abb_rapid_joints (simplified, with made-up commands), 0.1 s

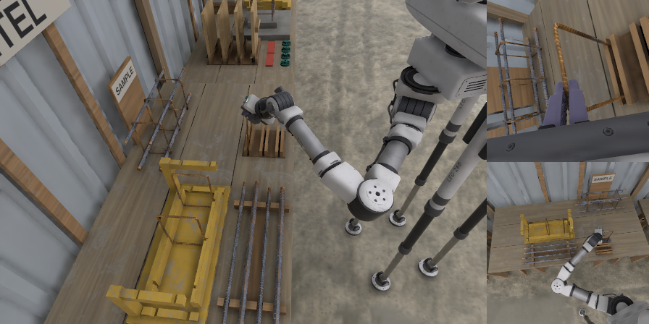R joints -50 81 76 122 97 56 49, 718 -220 165, 34 -70 -63, -71 25 -66, 5. Torso joints 609. Base. Camera 857 624 873, -9 -66 -75, -98 20 -7
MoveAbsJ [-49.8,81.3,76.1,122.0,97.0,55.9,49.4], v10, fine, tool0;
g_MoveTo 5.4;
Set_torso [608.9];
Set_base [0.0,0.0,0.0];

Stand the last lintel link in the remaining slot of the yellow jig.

MoveAbsJ [-49.5,84.5,71.6,121.0,93.0,58.2,48.4], v200, fine, tool0;
g_MoveTo 0.4;
Set_base [0.1,0.0,0.0];
